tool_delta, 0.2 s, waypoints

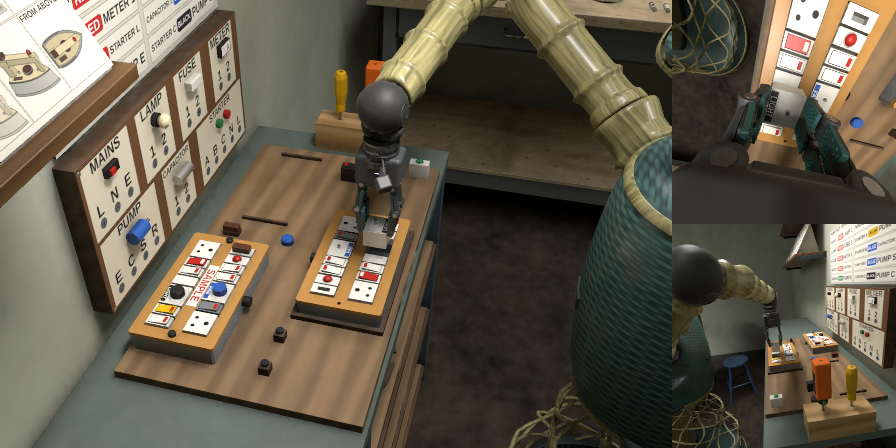R 71 826 1072, -1 100 -1, -96 -1 27, 43. Camera 965, 0 62 79, 100 1 0

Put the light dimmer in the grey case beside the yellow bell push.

R489498516500499500487
